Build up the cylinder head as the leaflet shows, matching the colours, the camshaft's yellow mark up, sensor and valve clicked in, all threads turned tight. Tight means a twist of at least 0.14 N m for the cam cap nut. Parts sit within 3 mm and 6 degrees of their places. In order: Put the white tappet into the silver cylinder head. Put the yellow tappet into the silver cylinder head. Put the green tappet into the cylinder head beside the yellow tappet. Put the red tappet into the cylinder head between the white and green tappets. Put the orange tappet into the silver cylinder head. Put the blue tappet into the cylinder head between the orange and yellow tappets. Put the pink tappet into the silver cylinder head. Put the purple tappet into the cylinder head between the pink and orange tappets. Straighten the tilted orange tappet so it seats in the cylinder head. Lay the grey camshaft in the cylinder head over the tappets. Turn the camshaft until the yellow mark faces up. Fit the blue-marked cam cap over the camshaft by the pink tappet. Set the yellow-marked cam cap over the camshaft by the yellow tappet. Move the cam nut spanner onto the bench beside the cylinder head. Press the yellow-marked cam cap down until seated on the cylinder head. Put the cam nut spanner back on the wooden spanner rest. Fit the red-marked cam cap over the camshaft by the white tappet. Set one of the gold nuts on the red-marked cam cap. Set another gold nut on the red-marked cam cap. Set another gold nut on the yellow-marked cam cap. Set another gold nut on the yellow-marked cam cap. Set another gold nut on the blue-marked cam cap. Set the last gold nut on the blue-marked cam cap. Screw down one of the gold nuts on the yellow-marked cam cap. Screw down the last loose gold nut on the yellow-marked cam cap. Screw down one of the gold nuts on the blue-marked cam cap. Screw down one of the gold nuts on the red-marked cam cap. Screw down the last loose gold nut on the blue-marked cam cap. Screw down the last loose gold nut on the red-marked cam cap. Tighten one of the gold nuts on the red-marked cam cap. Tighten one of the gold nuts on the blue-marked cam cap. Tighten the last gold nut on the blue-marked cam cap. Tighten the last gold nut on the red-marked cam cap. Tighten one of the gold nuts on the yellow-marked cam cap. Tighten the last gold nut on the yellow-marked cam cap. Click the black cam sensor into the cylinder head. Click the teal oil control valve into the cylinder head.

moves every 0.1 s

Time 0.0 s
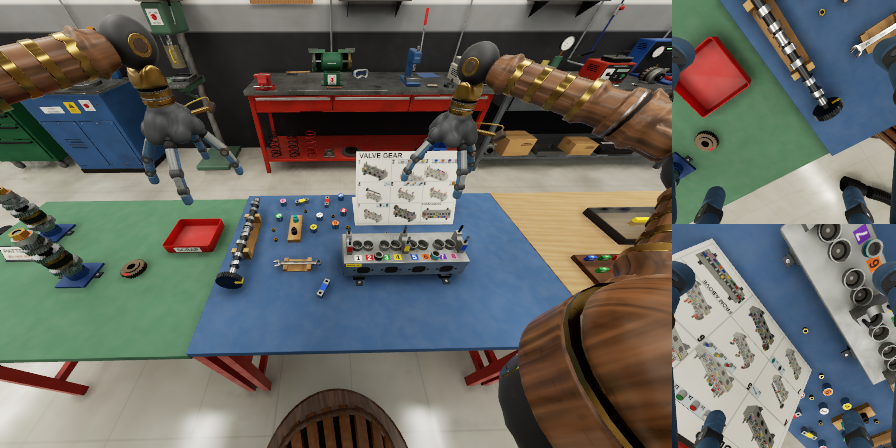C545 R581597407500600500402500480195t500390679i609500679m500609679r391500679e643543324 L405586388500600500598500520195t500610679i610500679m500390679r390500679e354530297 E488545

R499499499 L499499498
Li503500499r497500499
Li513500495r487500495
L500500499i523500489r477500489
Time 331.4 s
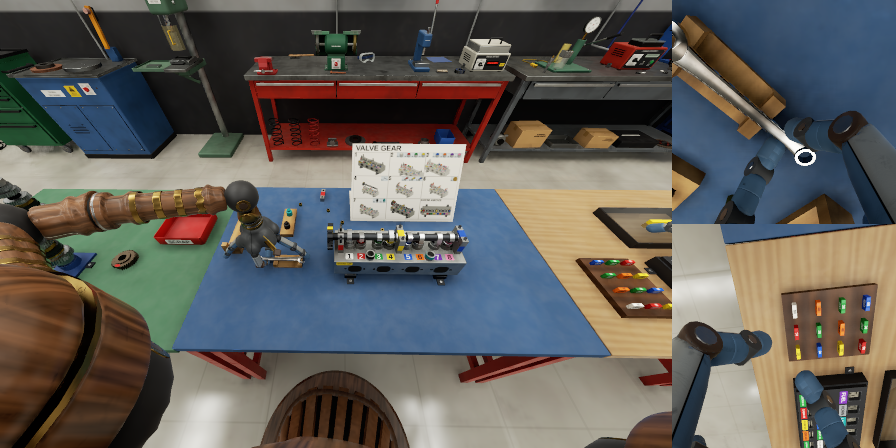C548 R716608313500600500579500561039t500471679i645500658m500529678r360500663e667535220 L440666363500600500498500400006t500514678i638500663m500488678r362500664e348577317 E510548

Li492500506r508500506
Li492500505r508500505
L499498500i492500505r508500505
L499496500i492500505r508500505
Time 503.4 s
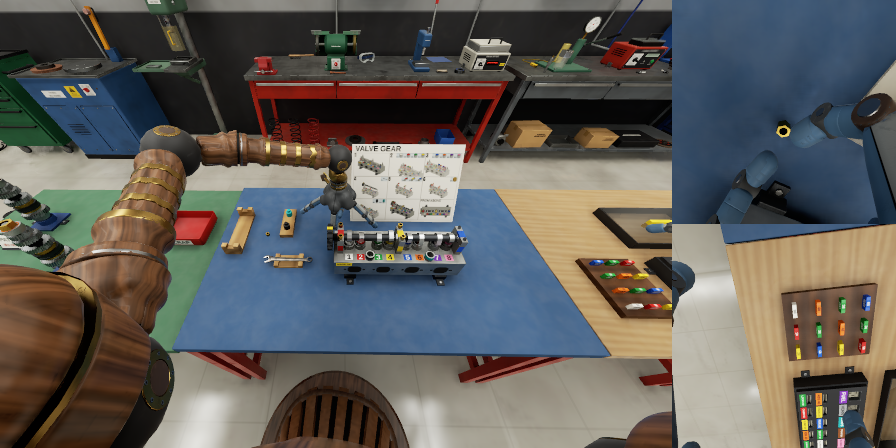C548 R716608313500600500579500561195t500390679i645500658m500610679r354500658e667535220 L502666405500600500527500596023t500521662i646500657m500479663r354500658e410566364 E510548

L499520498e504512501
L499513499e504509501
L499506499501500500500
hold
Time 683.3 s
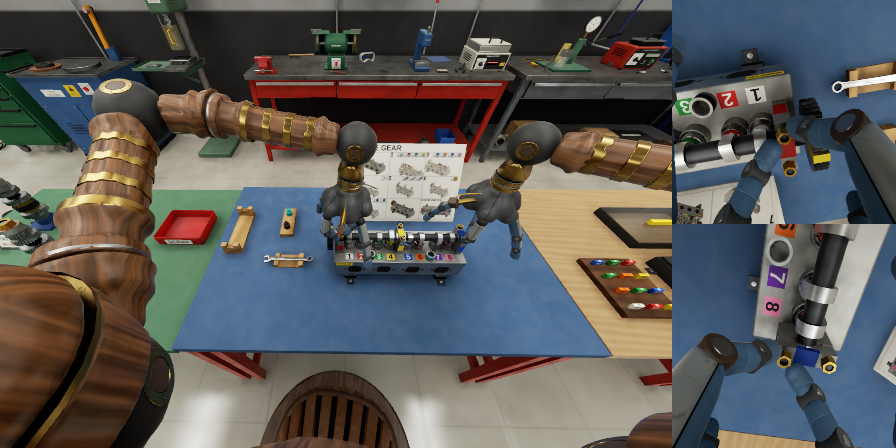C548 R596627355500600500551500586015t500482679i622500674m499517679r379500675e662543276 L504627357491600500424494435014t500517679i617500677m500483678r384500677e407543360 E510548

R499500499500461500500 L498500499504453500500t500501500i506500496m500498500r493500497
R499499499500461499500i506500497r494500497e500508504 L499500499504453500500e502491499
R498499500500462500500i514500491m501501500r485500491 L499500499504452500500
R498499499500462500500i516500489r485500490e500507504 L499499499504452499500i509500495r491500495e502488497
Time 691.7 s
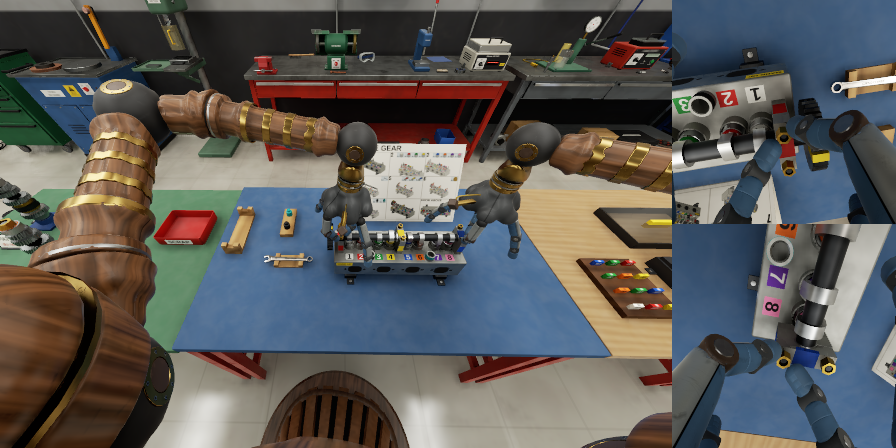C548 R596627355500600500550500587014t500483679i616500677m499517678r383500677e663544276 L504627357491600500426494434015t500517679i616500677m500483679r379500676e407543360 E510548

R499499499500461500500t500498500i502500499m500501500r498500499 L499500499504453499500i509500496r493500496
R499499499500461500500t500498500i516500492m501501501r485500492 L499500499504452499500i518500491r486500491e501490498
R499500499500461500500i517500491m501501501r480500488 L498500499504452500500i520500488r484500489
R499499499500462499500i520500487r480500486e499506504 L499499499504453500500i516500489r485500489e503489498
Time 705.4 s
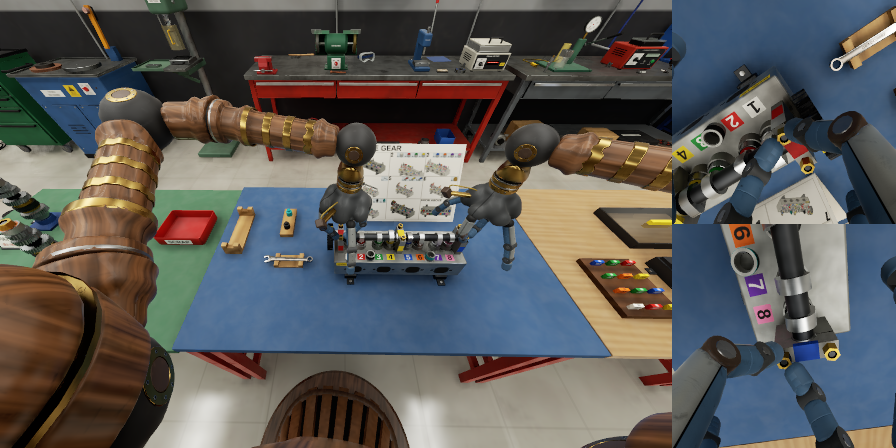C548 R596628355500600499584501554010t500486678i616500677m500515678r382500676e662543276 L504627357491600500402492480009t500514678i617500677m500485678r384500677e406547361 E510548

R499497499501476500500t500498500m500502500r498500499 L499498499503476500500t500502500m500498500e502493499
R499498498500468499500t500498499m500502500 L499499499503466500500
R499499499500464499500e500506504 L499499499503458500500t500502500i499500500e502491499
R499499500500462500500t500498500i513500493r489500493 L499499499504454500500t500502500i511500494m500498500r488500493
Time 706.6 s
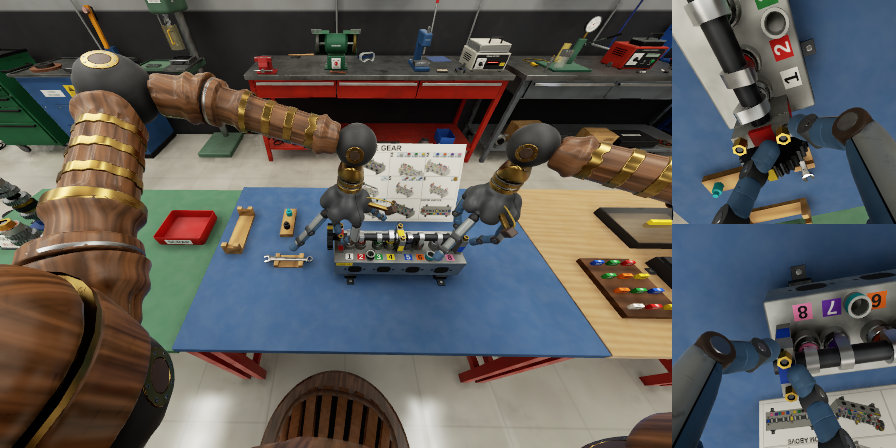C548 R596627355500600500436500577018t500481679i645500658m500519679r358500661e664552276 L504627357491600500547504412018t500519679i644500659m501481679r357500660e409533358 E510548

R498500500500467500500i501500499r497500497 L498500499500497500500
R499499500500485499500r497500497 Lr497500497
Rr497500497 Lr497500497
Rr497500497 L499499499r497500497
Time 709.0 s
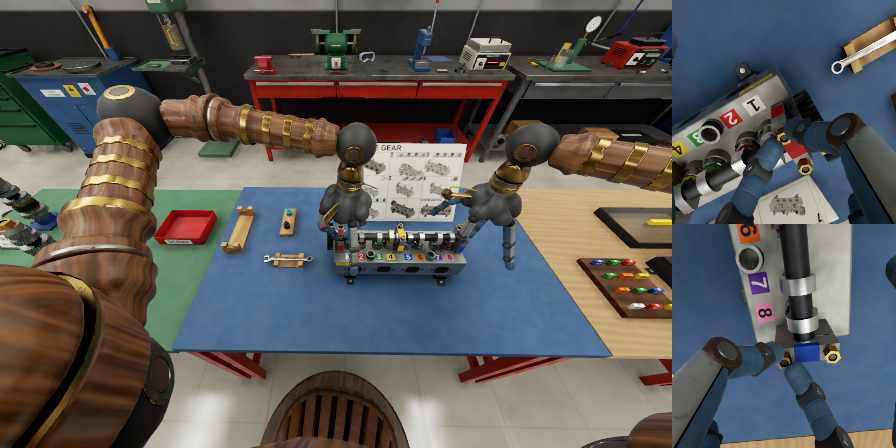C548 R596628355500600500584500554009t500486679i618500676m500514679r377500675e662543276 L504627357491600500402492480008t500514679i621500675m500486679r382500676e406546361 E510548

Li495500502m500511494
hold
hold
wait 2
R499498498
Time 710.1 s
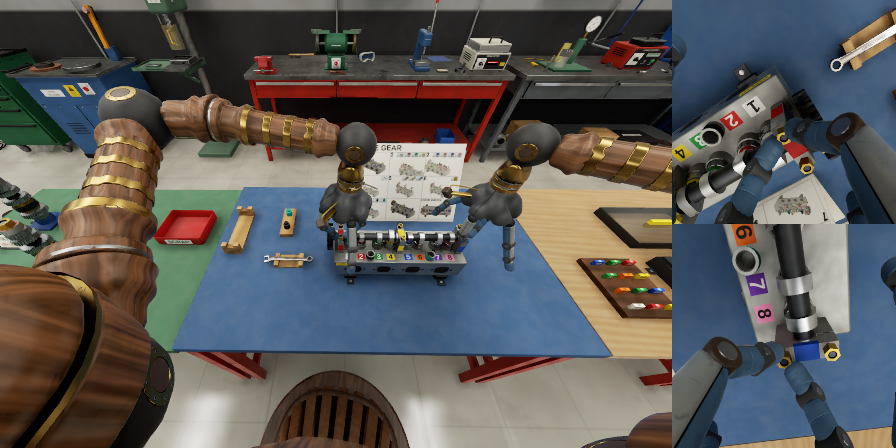C548 R596627355499600500583501556009t500486679i616500677m500515679r376500674e662544276 L504627357491600500403492478009t500514679i616500677m501485679r384500677e407546360 E510548

R499497499501472499500t500499500 L499498498502471500500t500501500
R499498499500465499500t500498500m500502500e500506504 L499498498503461500500t500502500m499498500e501492499
R498499499500462500500t500497500m500503500r502500501 L499499499504455500500t500503500m500497500
R498499499500461500500t500497500i506500497m500504500r497500499e500508503 L499500500504453500500t500503500m500497500e502491499
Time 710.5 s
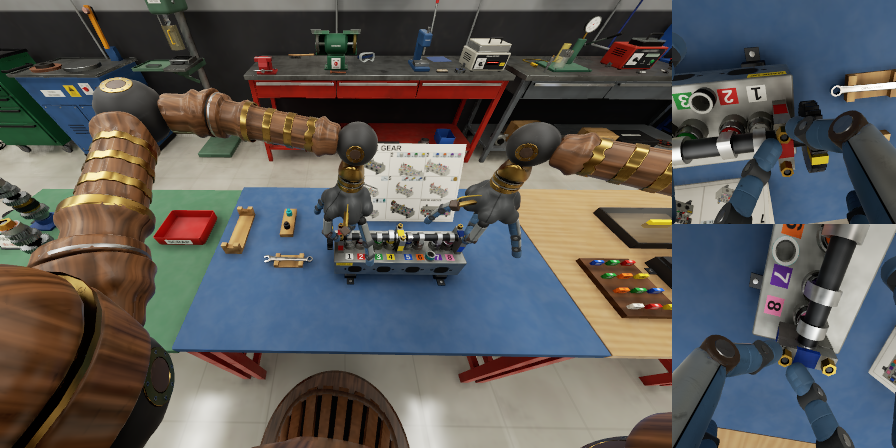C548 R596627355500600500546500589014t500484679i616500677m500517679r377500675e663547276 L504627357491600500429494430013t500516679i616500677m500483679r384500677e407543360 E510548

R499499499500461500500m500502500 L499500499504453499500
R499499499500462500500t500499500i511500495r492500495 L499499499505453499500i513500493r487500493e501490498
R499499499500462500500t500499500i515500492r487500491 L498500499504452500500t500501500i520500489r483500490e502486497
R499499499500461499500i516500490r490500493e500506503 L499500499504452500500i520500488r483500490
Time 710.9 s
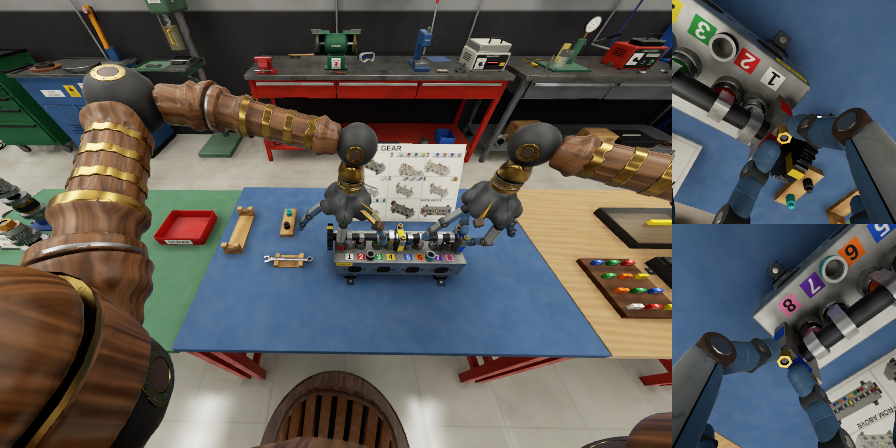C548 R596627355499600500488500599018t500481679i627500671m500519679r369500670e664550276 L504627357491600500494500400017t500518679i627500671m500481679r374500672e408537359 E510548

R499500499500458499500i515500489r487500490 L499500499504454500500i517500488r484500489
R498500500500456500500i512500491r491500492e499508505 L499500499504459499500i511500491r487500490
R498500500500455500500i508500493r492500493 L498500500502476499500i508500494r490500492
R499500499500459500500i505500496e499507504 L498500499501492500500
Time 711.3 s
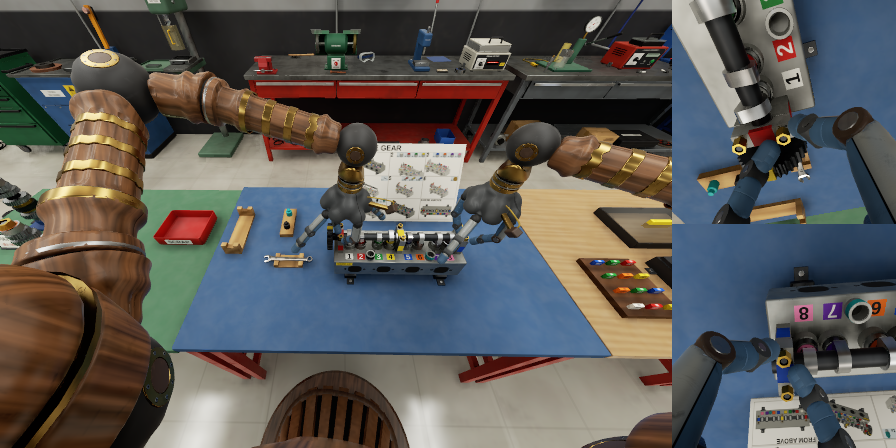C548 R596627355500600500430500571018t500481679i644500660m500519679r360500663e664553276 L504627357491600500548504413018t500519679i644500659m500481679r357500660e409533358 E510548

R499500499500476500500 L498500499500499500500
Rr495500496 L499499499r499500499
Rr495500496
hold
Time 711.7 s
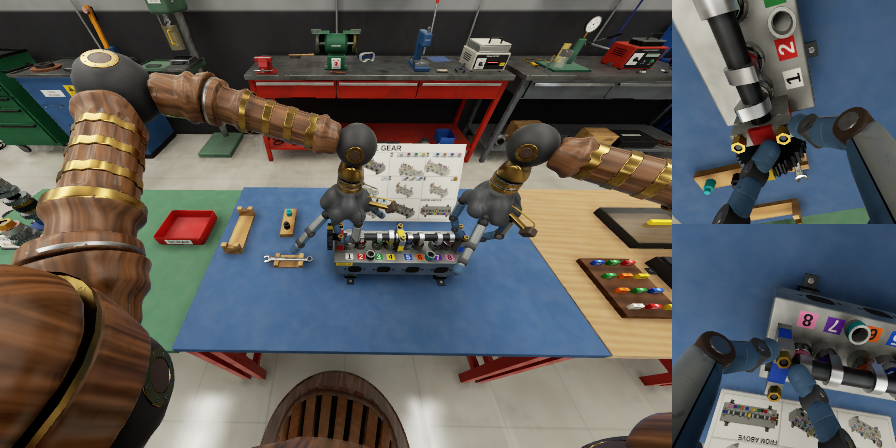C548 R596627355499600500416500555018t500481679i646500657m500519679r355500659e664554276 L504627357491600500549504413018t500519679i646500658m500481679r354500658e409533358 E510548

R499499499500499499500t500504500m500496500 Lt500497500m500504500
R499499499500496499500t500505500m500495500r499500499 L499500499501496500500t500495500m500506500
R499499499500494500500t500505500m500494500 L499500499501492500500t500495500
Rt500505500m500494500 L499499499500494500500t500495500m500501499
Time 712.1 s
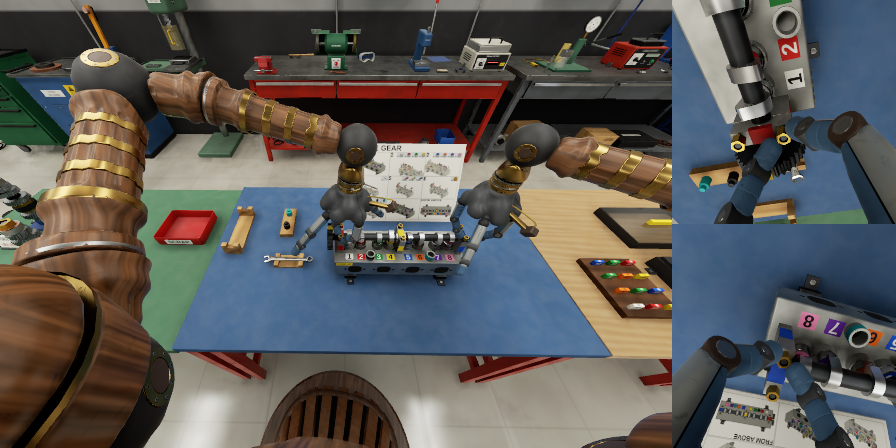C548 R596627355500600500414500550011t500485679i646500658m500516680r356500659e664554276 L504628357491600500554505416011t500515679i646500658m500484680r354500658e409533358 E510548

Rt500502498m500496497 L499499499500499500500t500498499m500505497
R499500499501506500500t500505496i497500502m500491494r501500501 L499500499500506500500t500496497i497500502m500510495r504500503
R499500499501516500500t500508494i493500506m500487491r505500504 L498500499499515499500t500494495i493500506m500514493r507500506
R499499499500530500500t500508496i492500506r509500507e498494503 L499499499497529499500t500495496i492500506m500511494r508500506e498509502
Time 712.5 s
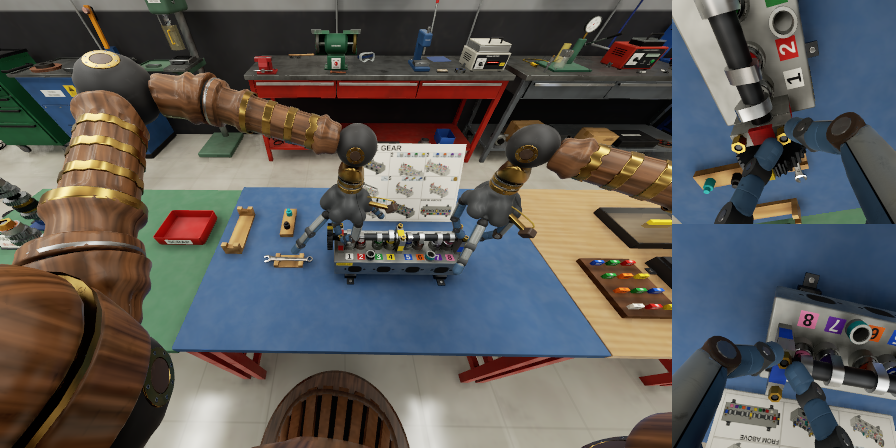C548 R596628355500600500419500559009t500486678i643500660m500515679r357500661e664555276 L504628357491600500546504412009t500514678i643500660m500485679r358500660e408534358 E510548

R498498499499541500500i492500506m499488493r509500507 L499499499497539500500t500494496i492500506m500512493r508500506
R499498499500545500500i492500506r508500506e498492502 L499499498497543500500t500493496i492500506m499513493r508500506
R499499499500546500500i492500505r508500505 L499499498496544500500i492500505r508500505e499513503
R499498499500547500500i492500505r508500505 L499499498496544500500i492500505r508500505
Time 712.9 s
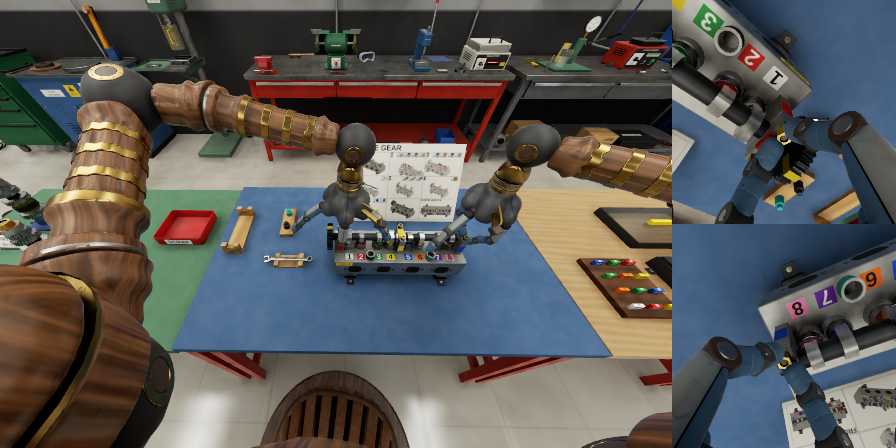C548 R596628355500600500472500596008t500486679i633500668m500514679r368500669e664550276 L504627357492600500485499401009t500514678i633500668m500486679r367500668e407538359 E510548

R499498499500546500500i492500505r508500505 L499500498496543500500i492500505r508500505e501511503
R499499499500546500500i492500505r508500505 L499500499496543501500i492500505m501513493r508500505
R499499499500546500500i491500505e498492502 L499499499497543501500i491500505r509500505
R499499499500546500500i492500504 L499500499497544500500i492500504r509500504
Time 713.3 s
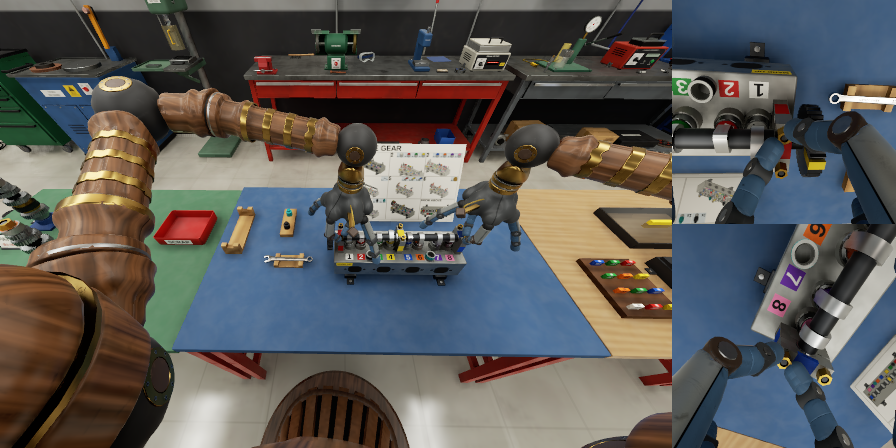C548 R596628355500600500541500591008t500486679i623500674m500514679r378500675e663548276 L504628357491600500428494431008t500514678i623500674m500486679r377500674e407543360 E510548

R499498499500546500500e497492502 L499500498496544500500i494500503r507500504e499510502
R499498499500544500500i495500502 L498500499496543500500i495500502
R499499499500528500500 L499499499498528500500
R499499499500510500500 L499499499499510500500
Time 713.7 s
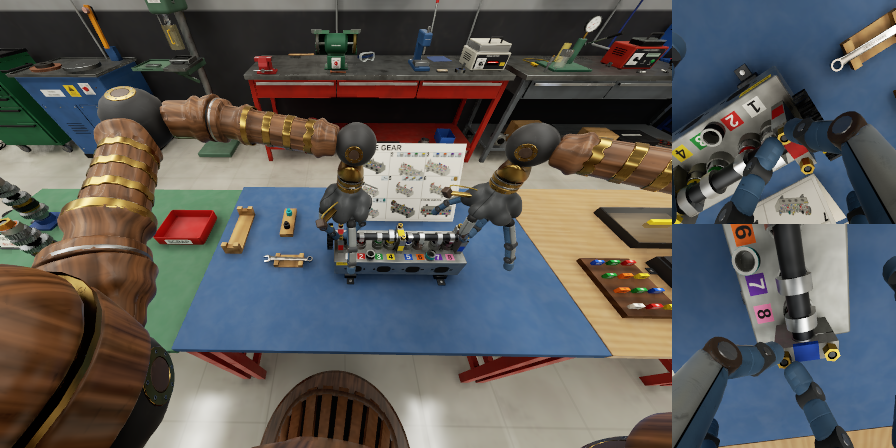C548 R596627355500600500585500552008t500486679i616500677m500514679r379500675e662544276 L504627357492600500402492482008t500514678i616500677m500486679r384500677e406547361 E510548

hold
hold
R499498498500496500500t500506496m500491495 L499499499501496500500t500495498m500510495
R499497499500492500500t500502499m500497498 L499499499501491500500t500498499m500504498
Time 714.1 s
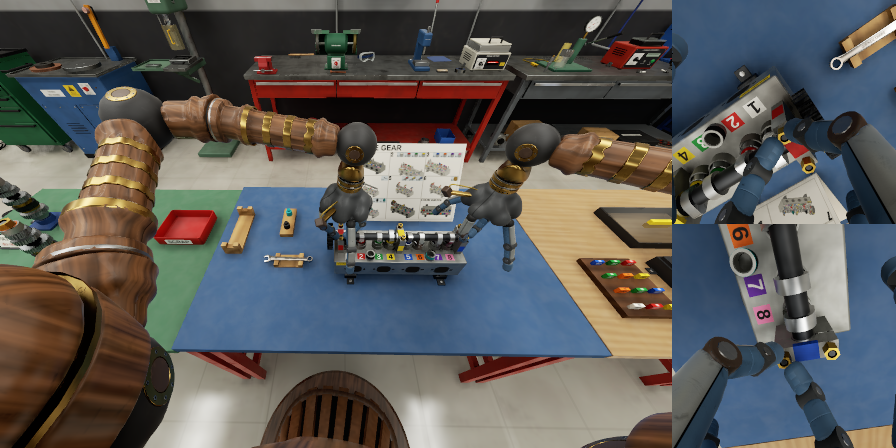C548 R596627355500600500585501553008t500486678i616500677m500514679r379500675e663545276 L504627357491600500402491481008t500514678i615500677m501486679r384500677e407546361 E510548

R499497499500482499500t500499500m500501500e499501503 L499498498502482500500t500501500m500499500e501494500
R499497499501472499500t500499500m500501500 L499498499503472500500m500499500
R499498499501466500500t500498500m500502500 L499499499503462500500t500502500m499498500e500492499
R499500499500463500500t500497500m500503500 L498500499504455499500t500503500m499498500
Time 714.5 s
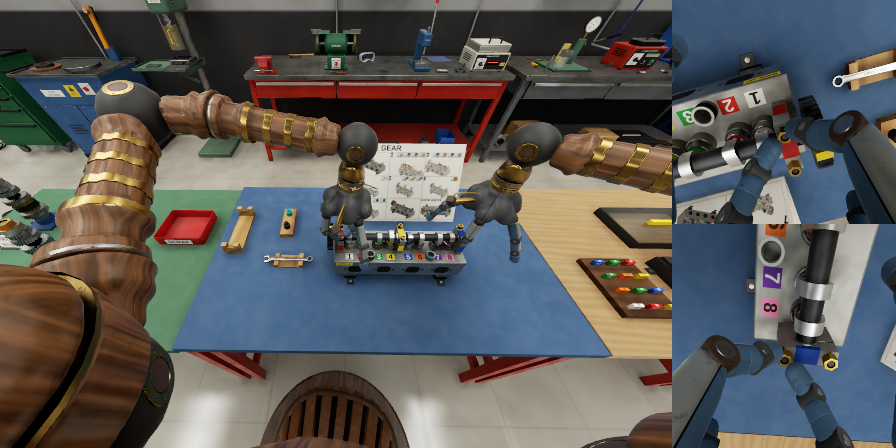C548 R596627355500600500559500581011t500485679i616500677m500516679r379500675e663546276 L504627357491600500418493444011t500515678i615500677m501485679r384500677e407543360 E510548

R499500499500461500500t500497500m500503500e500507504 L498501499504453500500m499497500e501491498
R498499499500458500500 L499501499504454500500t500501500
R498499499500456500500t500499500i513500494r490500494e500506503 L499500500503466500500m500498499
R499499499500455500500t500499500i517500491m500501500r486500491 L499500499501485499500i504500498r496500498
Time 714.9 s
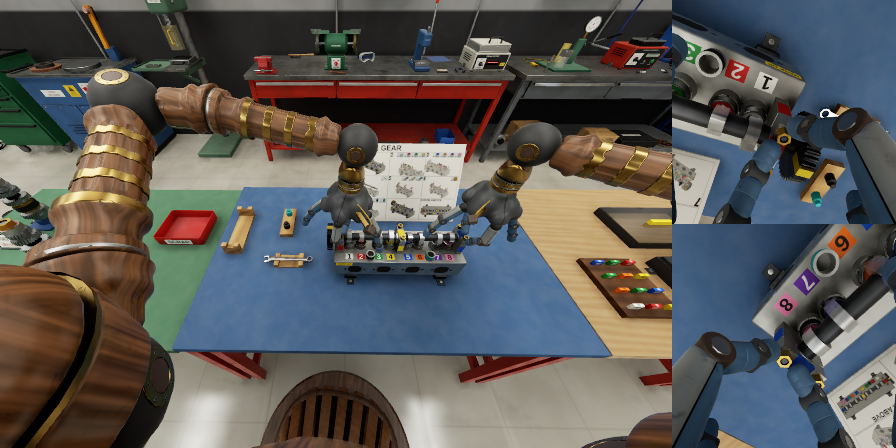C548 R596627355499600500500500600017t500482679i618500676m500518679r377500674e664549276 L504627357491600500467497405016t500517678i615500677m500482679r384500677e408539360 E510548

R499499500500455499500i517500490r486500491 Li510500495r490500495
R499500499500456499500i516500489r487500491e499509505 L498499499t500501500i517500491r483500490
R498500499500456500500i514500489r489500491 Lt500501501i517500490r483500490
R499500499500455500500i510500492e499507504 Li516500489r485500489
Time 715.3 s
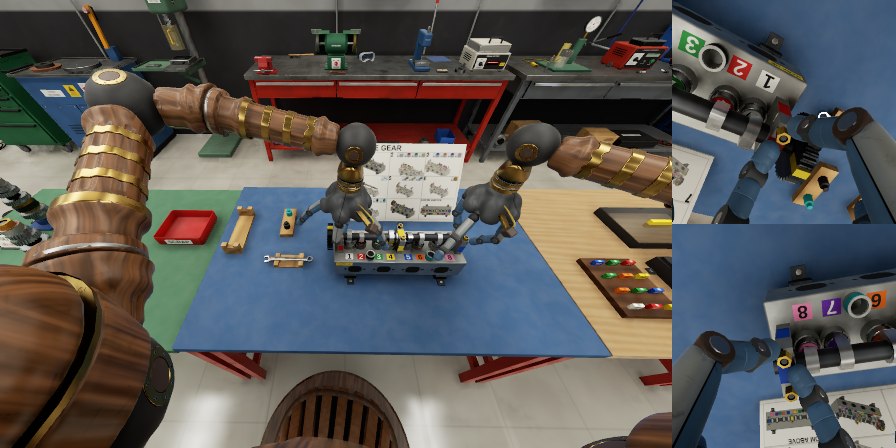C548 R596627355500600500437500577018t500481679i640500663m500519679r360500663e664553276 L504627357492600500470497405017t500518678i630500669m500481678r369500669e407540359 E510548

R499500499500466500500r495500496 Lt500501501i513500490r487500490
R499499499500485499500i503500498r497500497 Li510500493r495500495
Rr495500496 Lr496500497
Rr497500497 Li503500497r495500496
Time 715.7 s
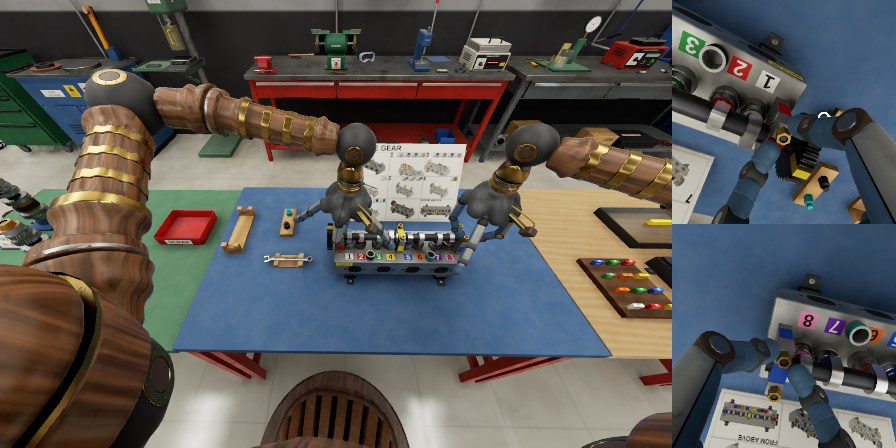C548 R596628355500600500416500554018t500481679i646500658m500519679r357500660e664554277 L504628357491600500470497405018t500519679i645500659m500481678r361500664e407540359 E510548

Lr495500496
Li502500498r495500496
R499500499 Li505500496r496500497
Li505500496
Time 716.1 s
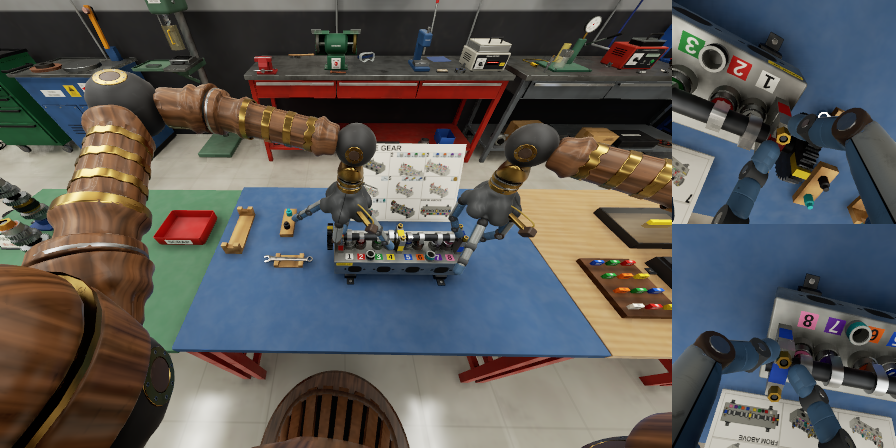C548 R596628355500600500416500555018t500481679i646500658m500519679r354500658e664554277 L504628357491600500470497405018t500519679i643500660m500481678r356500660e407540359 E510548

hold
hold
R499499500500497500500t500503500m500497500 L499500499501497500500t500496500m500502501
R499499500500494500500t500505500m500495500 L499500499501495500500t500495500m500504501
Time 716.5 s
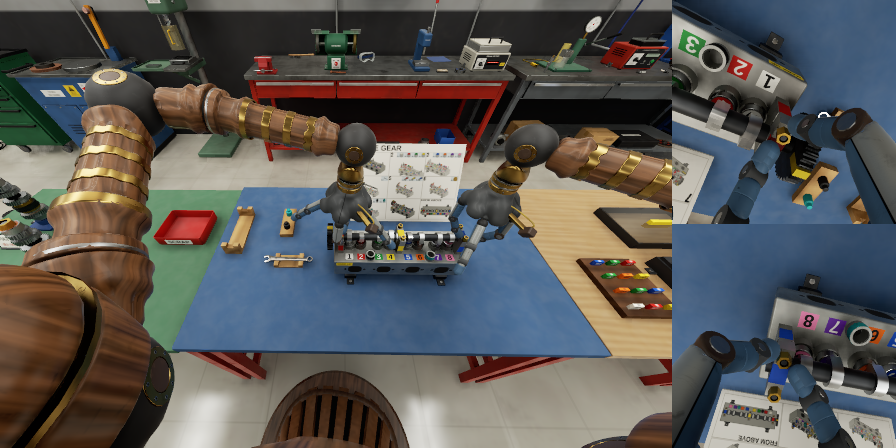C548 R596628355500600500415500553017t500482679i646500658m500519679r354500658e664554277 L504628357491600500471498404017t500518679i645500659m500481679r354500658e407540359 E510548

R498499499500495500500 Lt500494500m500505500
Rt500505500m500495500 Lt500494500m500506500
R499499499501505500500t500501499m500498499 L499500499499506500500t500499499m500502499
R499499499501514500500t500504497i498500501m500494496r502500502 L499500499499513500500t500496497i500500499m500506496r502500502
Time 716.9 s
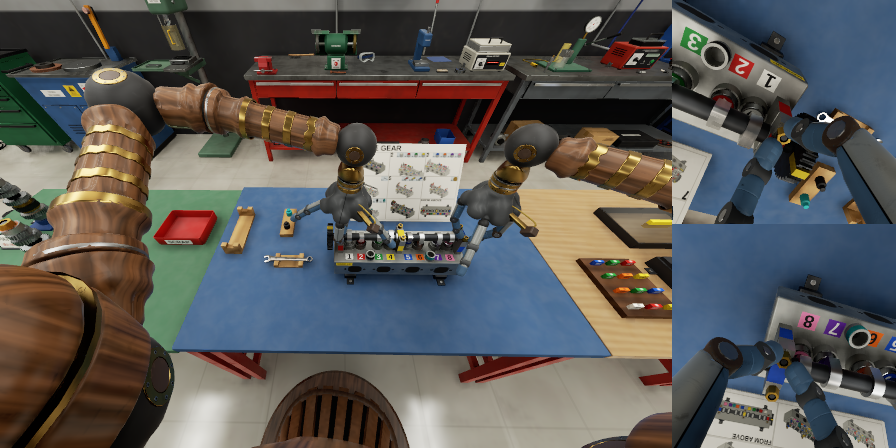C548 R596628355500600500415500552010t500485680i646500658m500515680r354500658e664555277 L504627357491600500471498404010t500514680i645500659m500484680r354500657e407540360 E510548

R499500499500528500500t500507495i494500505m500489493r508500506e498496502 L499500499498521500500t500493495i497500503m500511493r507500506e500506502
R498499499500539500500t500508496i492500506m499488493 L499500499498528500500t500491495i493500506m501513493r508500506
R499498499500543500500i492500506r508500506e498493503 L498499499497530500500i492500506r508500506e500507501
R499499499500544500500i492500506r508500506 L499499499497531500500i491500507m501511494r508500506
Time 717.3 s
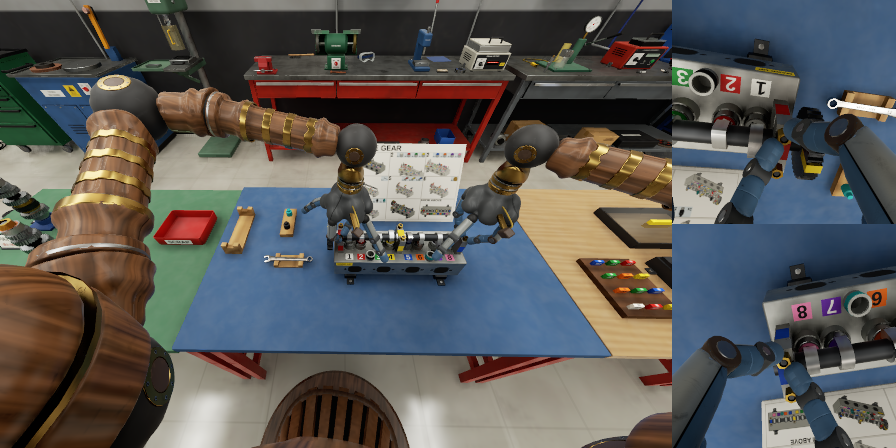C548 R596628355500600500452500588008t500486678i638500664m500514678r362500664e664552276 L504627357491600500437494422008t500513679i638500665m500485679r362500664e407542360 E510548

R499499499500545500500i492500505m500489494r508500505e498495503 L499499499497536500500i493500505r508500505
R499498499500544500500i492500505r508500505 L499499499497539500500i493500505r508500505
R499498499500544500500t500507496i492500505r508500505e498493502 L499499499498526500500i496500503r508500505
R499499499500544500500i492500505r508500505 Li497500502r508500505
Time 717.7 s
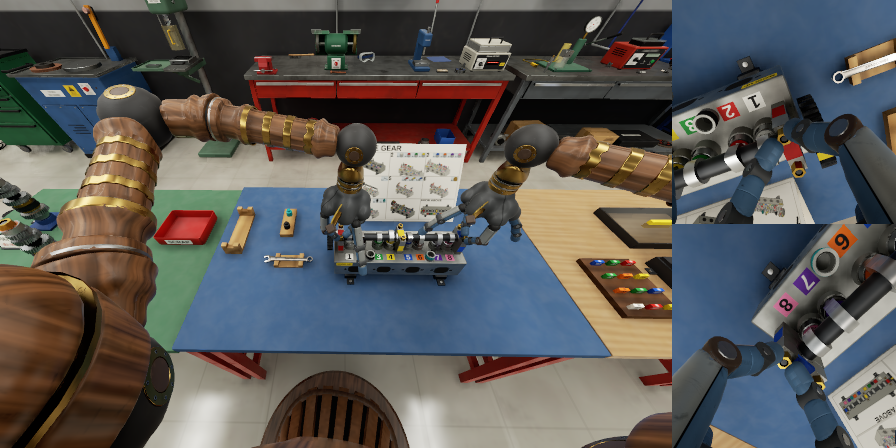C548 R596628355500600500518500598009t500486679i629500670m501514678r372500670e663549276 L504627357491600500408492462008t500513679i630500671m500485679r371500670e407546360 E510548

R499499499500545500500i492500505r508500504e498493502 Li499500500r508500505
R498499500501543500500i491500504m497489494r508500504 Lr509500504
R498499500501526500500i492500504m495489494r507500504 Lr508500504
R499499499500509500500
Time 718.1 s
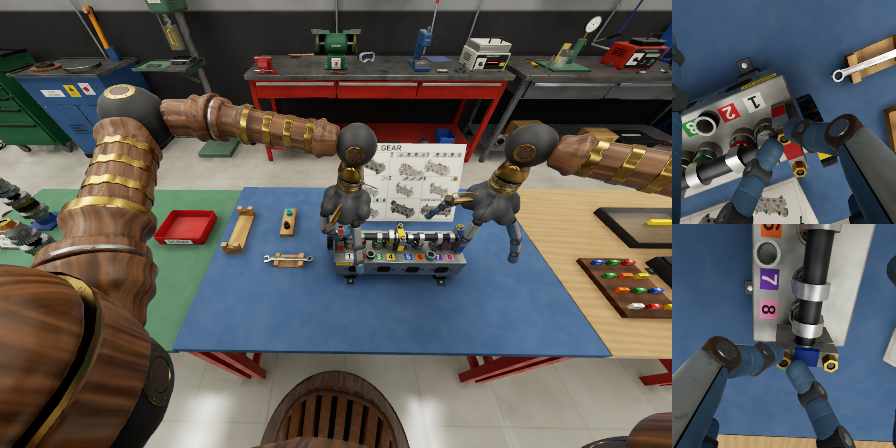C548 R596628356500600500568500573009t500486678i618500675m502514678r381500675e663546276 L504627357491600500408492462008t500513679i623500675m500485679r382500676e407546361 E510548

hold
Rt500506497i498500501m495490495r502500501
Rt500505497i499500500m496492496r501500500 Lt500494496i505500497m501509495
Rt500502499i501500500m499497499r500500499 Lt500498499i502500499m500503499
R500498499t500499500m500500499r499500500 L499498499t500501500i501500500m500499500
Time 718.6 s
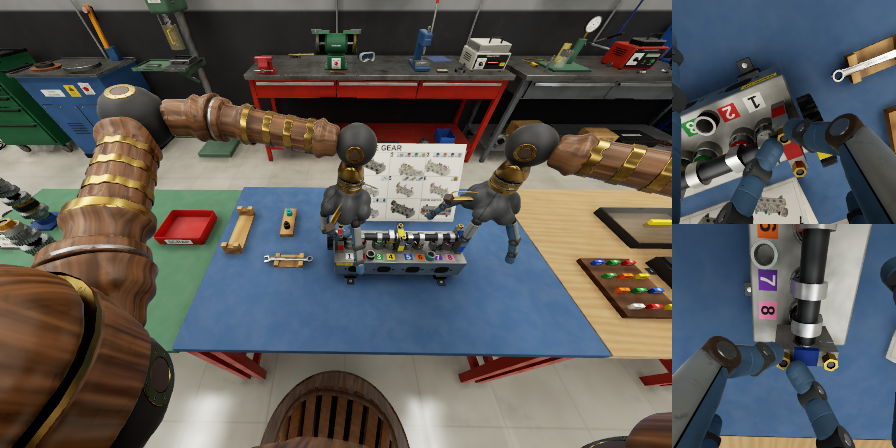C548 R596627355500600500569500572009t500486678i616500677m502515679r385500677e663546276 L504627357491600500408492462009t500514679i624500674m500485679r384500677e407546360 E510548

R500496499t500499500i501500500m500501500 L499496499t500501500i499500500m500499500r499500500
R499494499t500498500m499502500r499500500 L499494499t500502500m500498500
R499490499t500498500m500503500 L499490499t500503500m500497500e500493499
R499487499t500497500i508500496m499503500r492500496 L499487499t500504500i510500494m500497500r488500493
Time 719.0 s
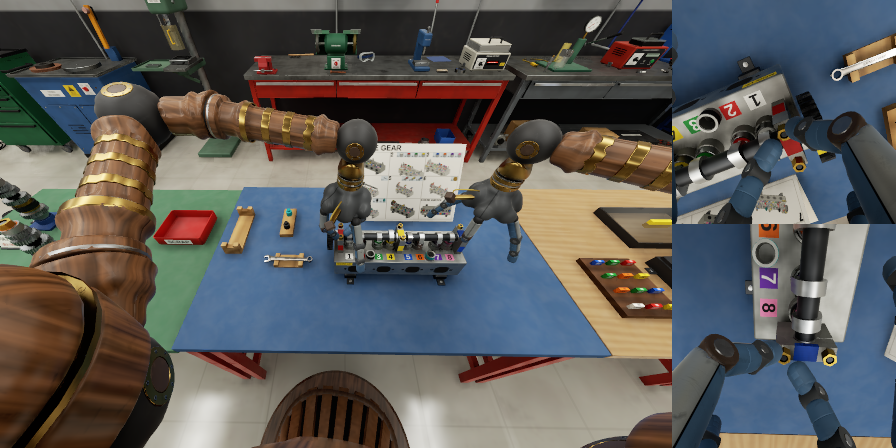C548 R596625355500600500569500572013t500484679i617500677m502517679r383500677e663545276 L504625357491600500408492462013t500516679i622500675m500483679r383500677e407544360 E510548

R499490499i517500490r483500490 L499491499t500503500i515500490r480500488
Rt500498500i520500487m498501500r483500490 Lt500502500i518500487r480500487
Ri516500489r484500489 Li514500489r484500489
Ri513500491m499501500r486500490 Lr489500492
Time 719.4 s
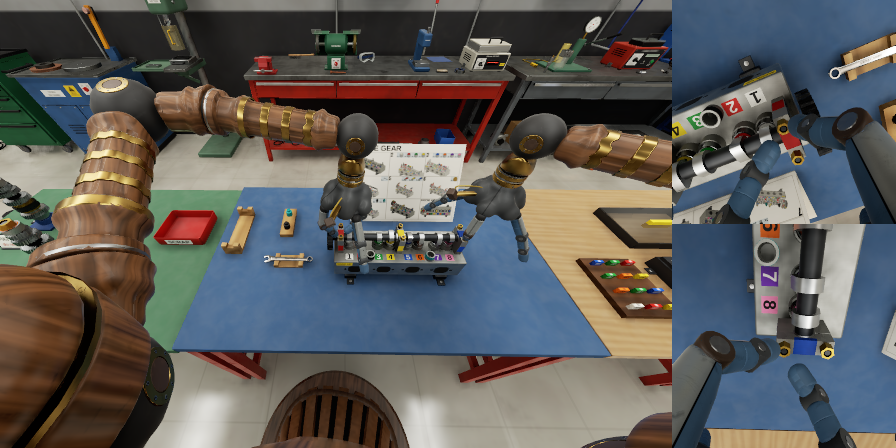C548 R596623355500600500569500572018t500481679i636500665m501518679r365500666e663544276 L504623357491600500408492462018t500519679i640500662m500481679r362500664e407543360 E510548

Ri508500494r490500492 Lt500501500i505500496m500499500r493500494
Ri505500496r494500495 Lt500513505m500486505
Ri503500497r498500498 Lt500543509i501500499m500457509r498500498
Ri502500498r496500496 Lt500565506m500429505
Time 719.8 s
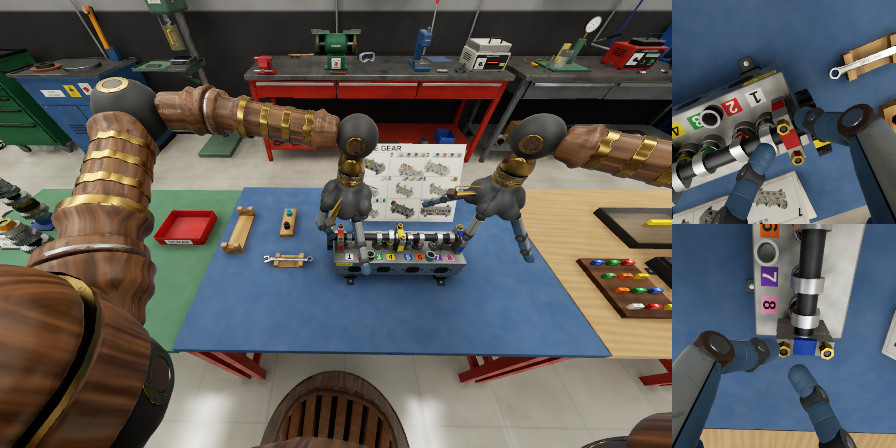C548 R596623355500600500569500572019t500481679i645500659m500519679r357500661e663544276 L504623357491600500408492462050t500536685i645500659m500466684r355500658e407543360 E510548

Lt500569497i501500498m500427496
Lt500550491i503500497m500448491
Rr497500497 Lt500528492
Li503500497
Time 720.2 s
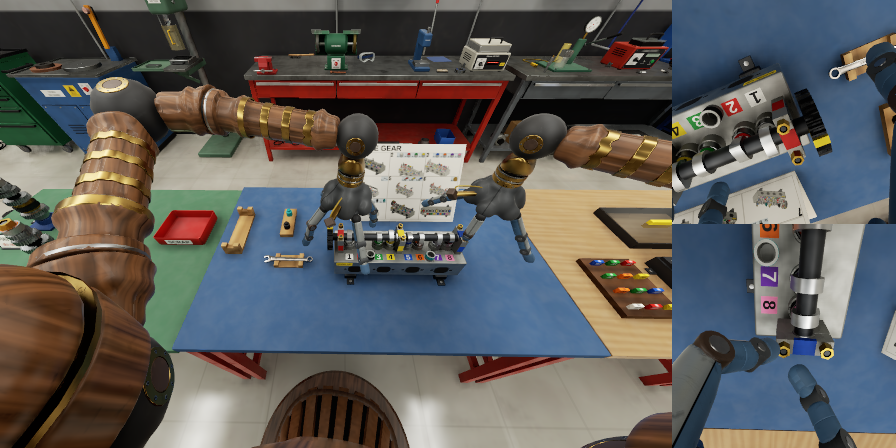C548 R596623355500600500569500572019t500481679i646500658m500519679r358500661e663544276 L504623357491600500408492462194t500608680i643500660m500394681r354500657e407543360 E510548

Li505500496
Rr497500497 Lm500498499
Rt500499501r495500496 Lt500499500i503500497
Rt500487505m500513505 Lt500498500
